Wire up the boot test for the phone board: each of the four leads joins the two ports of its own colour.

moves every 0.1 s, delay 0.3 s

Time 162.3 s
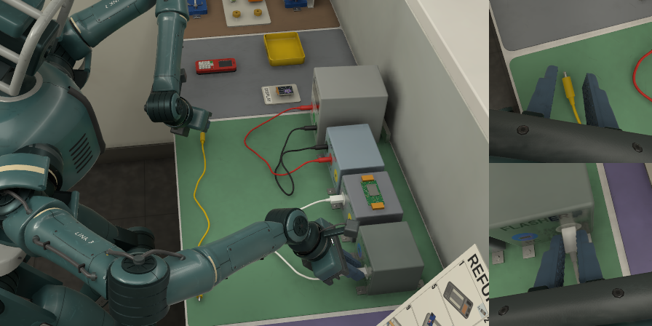C545 R551753428567574509514500401015e459691377 L469752536525574562593500463029e453674567

R496495499500501500500
R491490499500503500500
R484488498500505500500e492492494
R478489497500506500500e489492491
R471489497500509500500e488494490
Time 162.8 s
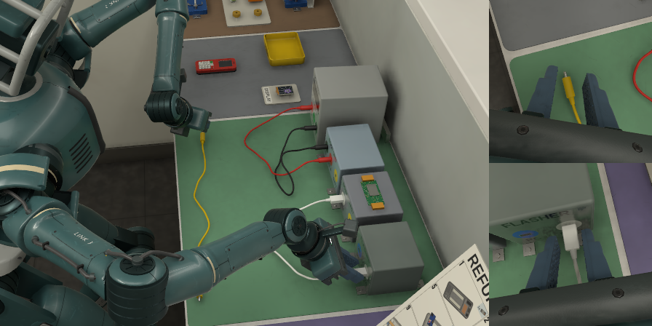C545 R550752428567574509514500401026e459690376 L469752536525574562593500463029e453674567

R466490498500512501500e488494490
R462491499500514500500e490493493
R458492498500517500500
R454494497500520500500
R452495498500522500503
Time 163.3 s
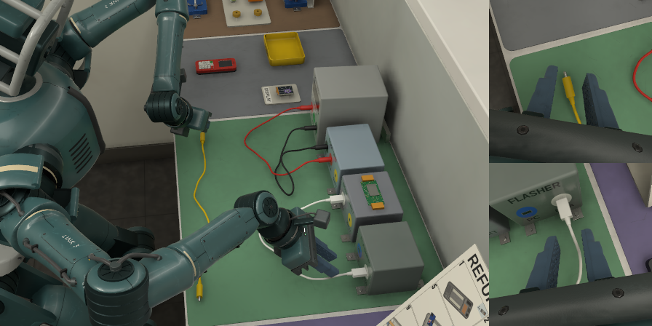C545 R536746427567574499499500400026e453687371 L469752536525574562593500463029e453675567

R451497498501524501500e505490508
R451500497501526501500e509489513
R451502497500526501500e513492517
R452505497500526501500e515493518
R454507497500525501500
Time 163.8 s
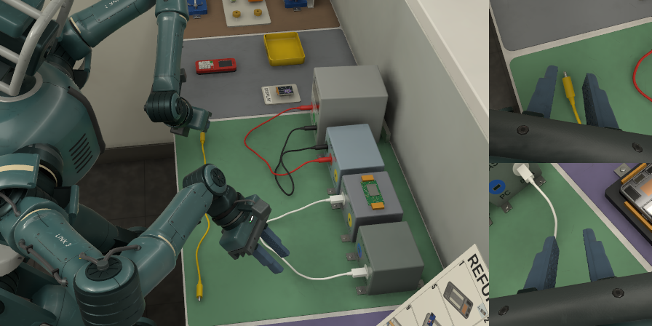C545 R511742425562574475462501407029e451683371 L469752536525574562593500463029e453674567

R456510497499524501500
R461512498500522501500
R467514499500519501500e513498518
R474514499500515501500e509492518
R481512499500511501500e507496513
